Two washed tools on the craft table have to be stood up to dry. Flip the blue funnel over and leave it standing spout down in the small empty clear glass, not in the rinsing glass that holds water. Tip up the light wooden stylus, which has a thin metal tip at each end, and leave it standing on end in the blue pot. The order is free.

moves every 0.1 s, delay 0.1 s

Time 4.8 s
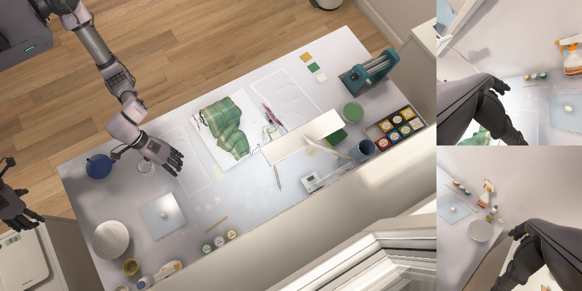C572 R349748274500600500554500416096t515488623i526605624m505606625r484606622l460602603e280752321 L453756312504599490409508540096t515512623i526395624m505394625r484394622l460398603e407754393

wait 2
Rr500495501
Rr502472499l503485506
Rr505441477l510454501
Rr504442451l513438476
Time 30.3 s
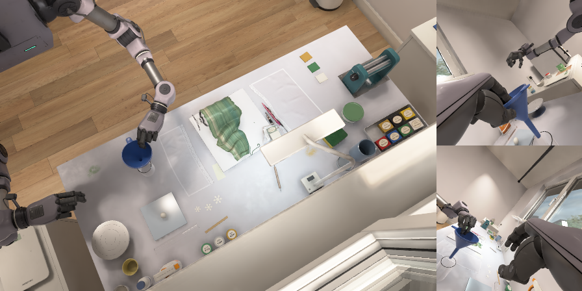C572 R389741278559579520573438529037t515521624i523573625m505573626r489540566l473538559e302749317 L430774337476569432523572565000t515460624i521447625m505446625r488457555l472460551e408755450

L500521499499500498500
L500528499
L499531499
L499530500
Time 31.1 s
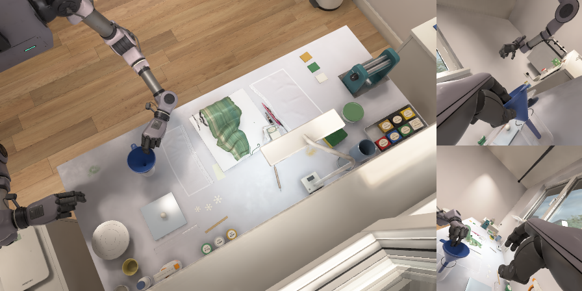C572 R389741278559579520573438529037t515521624i523573625m505573626r489540566l473538559e302749317 L429793337477569431525573564000t515460624i521447625m505446625r488457555l472460551e402759443

hold
L500501500
hold
Lt504481493i499513495
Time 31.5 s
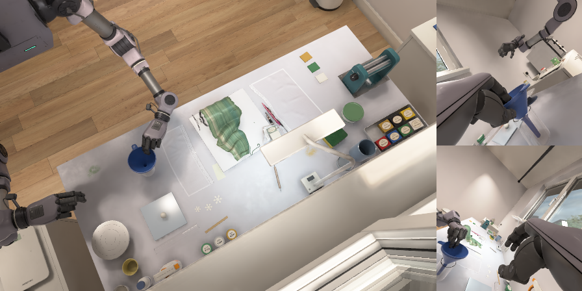C572 R389741278559579520573438529037t515521624i523573625m505573626r489540566l473538559e302749317 L429794337477569431525572564000t515460624i521447625m505446625r488457555l472460551e402759443

Lt503485494i499510496m500507496
Lt501495499i500503499m500502499
Lt499500500i500499500m500499500
Lt499500500
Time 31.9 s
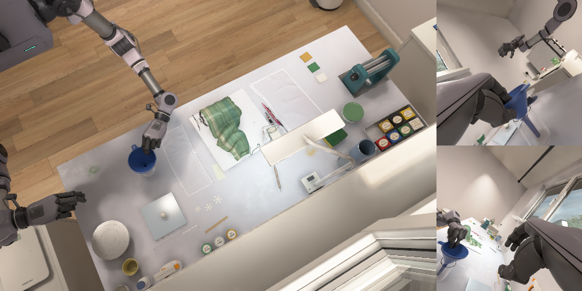C572 R389741278559579520573438529037t515521624i523573625m505573626r489540566l473538559e302749317 L429794337477569431525572564001t515461625i521445626m505445625r488457555l472460551e402759443

Lt500500499i500499500m500499500
Lt500501499
Lt500503499i500497499m500497499
Lt500507500i501492499m500493500r500501503l500501502
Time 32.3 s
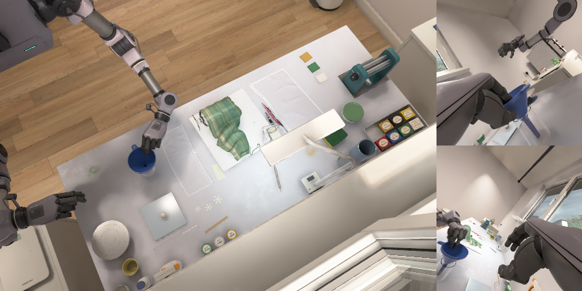C572 R389741278559579520573438529037t515521624i523573625m505573626r489540566l473538559e302749317 L429794337477569431525572564005t515463624i521443625m505443625r488457555l472460551e402759443

Lt500510500i501490499m500490500r500503506l501502505
Lt500507501m500493501r500503507l501502506
Li500496500r500502506
Li500499501r500500505l500500503
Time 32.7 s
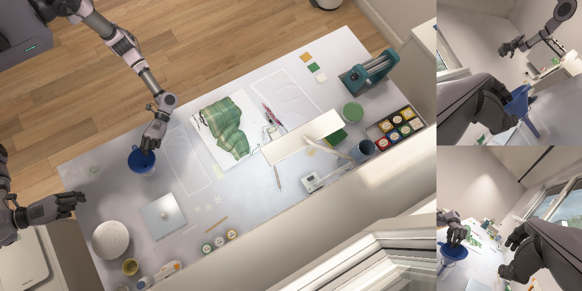C572 R389741278559579520573438529037t515521624i523573625m505573626r489540566l473538559e302749317 L429794337477569431525572564022t515472624i522434625m505434625r489460563l473462557e402759443

L500499501t500502500i500499501m500499500l500500502
L502496505500499500500t500504500i500497501m500497500
L505491511i500497500
L509482518500497500500t500502500
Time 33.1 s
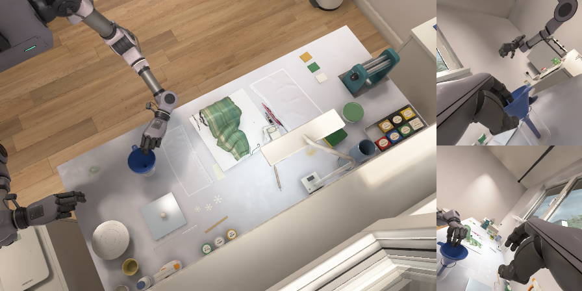C572 R389741278559579520573438529037t515521624i523573625m505573626r489540566l473538559e302749317 L430792339478569431524572565028t515475625i522432626m505432626r489460566l473462559e403758446

L511477522501493502500
L511482517502488504500
L510490508502485506500
L510494502502483506500
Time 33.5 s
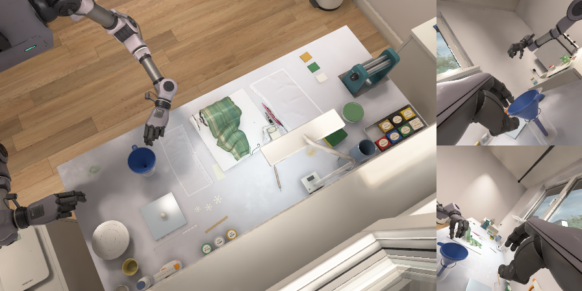C572 R389742278559578520573438529037t515521624i523573625m505573626r489540566l473538559e302749317 L435785346485570430510572569029t515475625i522431626m505431626r489460566l473462559e403754458

L510495502502482505500
L511494504502481505500
L511494504501481506500
L511493504500482505500
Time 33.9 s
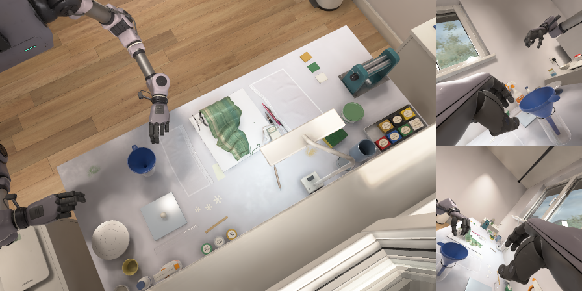C572 R389741278559578520573438529037t515521624i523573625m505573626r489540566l473538559e302749317 L441782347499571430481569570029t515475625i522431626m505431626r489460566l473462559e398753463

L511493505501481505500
L511493507501481505500
L511492508500481505500
L511492509500481505500
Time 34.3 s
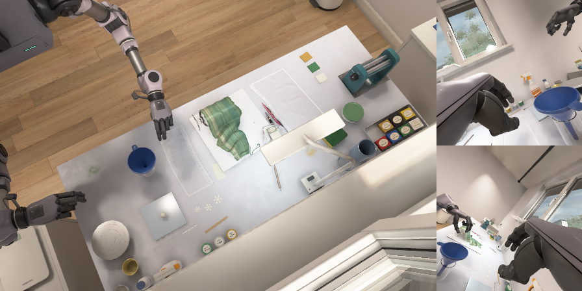C572 R389741278559578520573438529037t515521624i523573625m505573626r489540566l473538559e302749317 L446779350511572432460566563029t515475625i522431626m505431626r489460566l473462559e391752466

L510493509501483504500
L509494508501486503500
L507495507500488502500e483503496
L506496506500489502500e488502498
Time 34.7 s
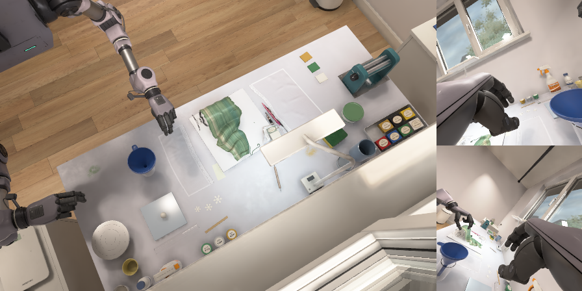C572 R389742278559578520573438529037t515521624i523573625m505573626r489540566l473538559e302749317 L451777354522573436444563553029t515475625i522431626m505431626r489460566l473462559e385752466

L505496507500489502500e500497504
L509494511500486503500e496498503
L510494515500483504500
L508495516500482505500
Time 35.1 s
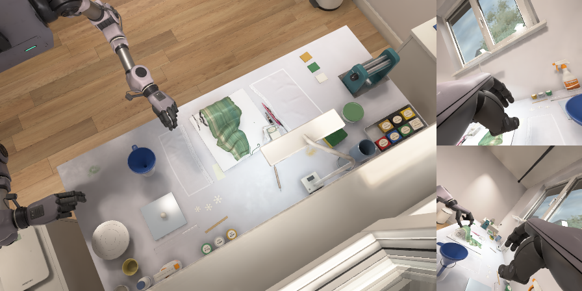C572 R389741278559579520573438529037t515521624i523573625m505573626r489540566l473538559e302749317 L454774360532575442429559538029t515475625i522431626m505431626r489460566l473462559e382752467

L508495517500482504500
L509495519500481504500
L508496520500481504500
L506497520500481505500
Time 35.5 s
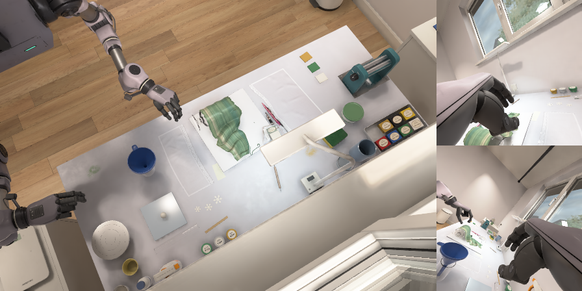C572 R389741278559579520573438529037t515521624i523573625m505573626r489540566l473538559e302749317 L458773368540577450419555520029t515475625i522431626m505431626r489460566l473462559e376753465

L505498521500481505500
L504498522500481504500
L504499522500482503500
L503500523500481504500
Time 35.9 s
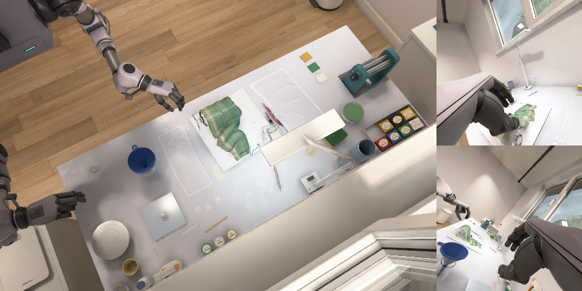C572 R389741278559579520573438529037t515521624i523573625m505573626r489540566l473538559e302749317 L460772378547579462413550496029t515475625i522431626m505431626r489460566l473462559e371754462

L502500522499481503500
L500500522499481503500
L499500523499481502500
L499501522498481502500
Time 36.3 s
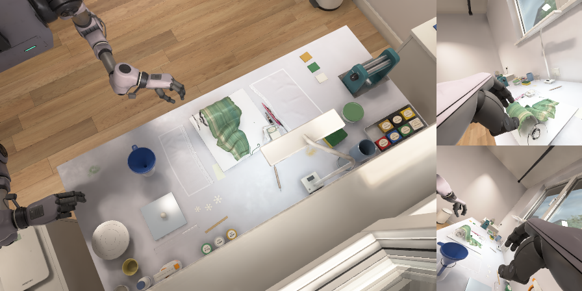C572 R389741278559579520573438529037t515521624i523573625m505573626r489540566l473538559e302749317 L460772388553581474416546471029t515475625i522431626m505431626r489460566l473462559e367755459

L498501522498481501500
L497501522498481500500
L497501522498481499500
L496501522498481499500
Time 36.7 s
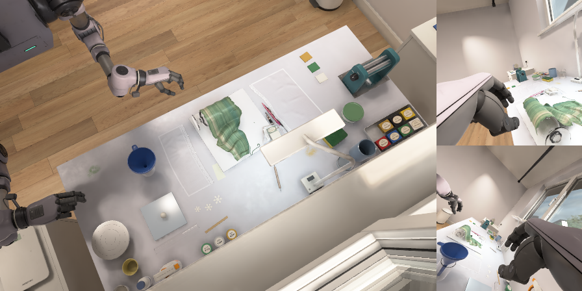C572 R389741278559579520573438529037t515521624i523573625m505573626r489540566l473538559e302749317 L459772398558580487427544447029t515475625i522431626m505431626r489460566l473462559e365756456

L496501519498482498500
L496501514499486498500
L498501509499492498500
L499500504500496499500
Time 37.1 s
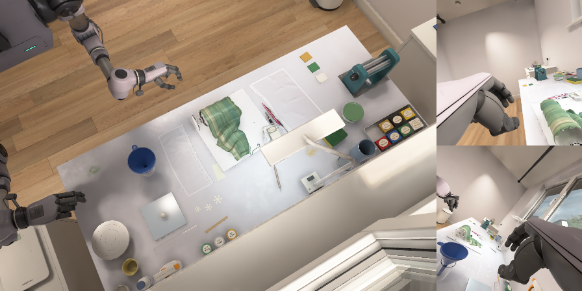C572 R389741278559579520573438529037t515521624i523573625m505573626r489540566l473538559e302749317 L458772405562578497441544432029t515475625i522431626m505431626r489460566l473462559e364756454

hold
hold
R500499500
B500501500
B501505498
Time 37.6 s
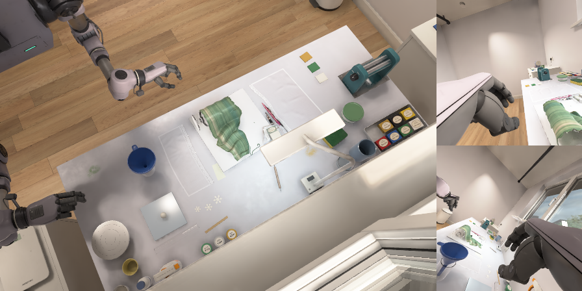C572 R389741278559579520573438529037t515521624i523573625m505573626r489540566l473538559e303749317 L458772405562578498442545432029t515475625i522431626m505431626r489460566l473462559e364757453

B503511494
B505519490
B507526486
B509533483
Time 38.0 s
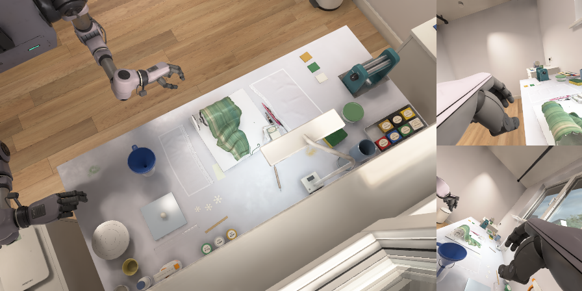C572 R391741279559579518574438527037t515521624i523573625m505573626r489540566l473538559e307749320 L463772404562578497440544433029t515475625i522431626m505431626r489460566l473462559e373757455

B510538480
B512544476
B514550473
B515555471
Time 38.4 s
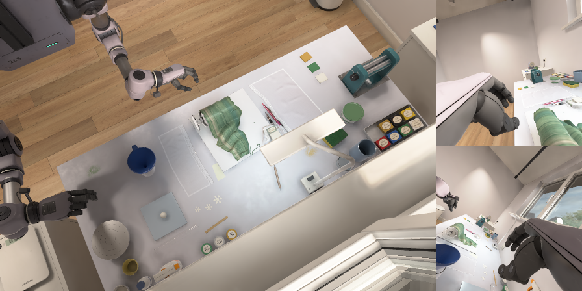C572 R402741280560579514576438522037t515521624i523573625m505573626r489540566l473538559e320749328 L483772400562578492436545438029t515475625i522431626m505431626r489460566l473462559e395757457

B517559469
B518563467
B519566465
B519567464
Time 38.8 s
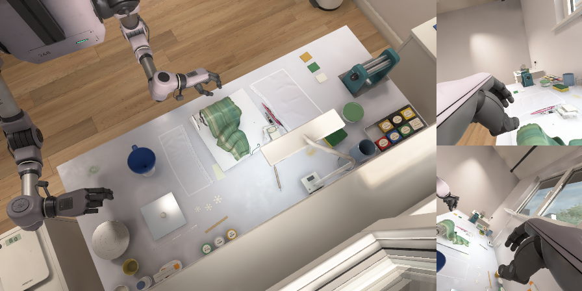C572 R415741281561578509577438515037t515521624i523573625m505573626r489540566l473538559e340749337 L506772394561578487431545444029t515475625i522431626m505431626r489460566l473462559e427757458

B520568464
B521570463
B521570463
B520569463
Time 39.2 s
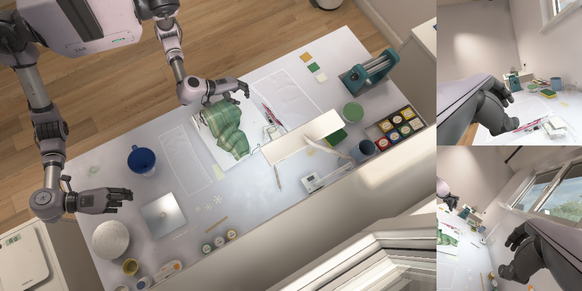C572 R433741281562578501578438505037t515521624i523573625m505573626r489540566l473538559e363749344 L538772381559578479424545453029t515475625i522431626m505431626r489460566l473462559e463757455

B519567464
B519565465
B518563466
B516558469
